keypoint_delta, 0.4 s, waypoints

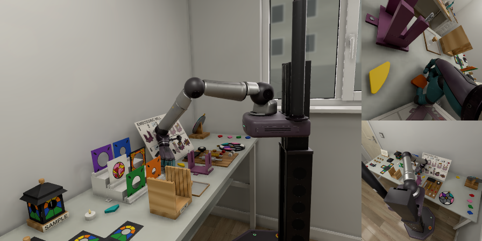R -97 483 1158, -16 99 -7, 42 0 -91, 28, tips 16 18 106, 16 77 107, 7 44 74, -10 40 66, -21 39 60. Base. Camera 485, -1 18 98, 100 6 0

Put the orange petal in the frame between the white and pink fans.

R500500500504500492496500508t501505500i501491500m500500500r500501499l500500500 B500500500
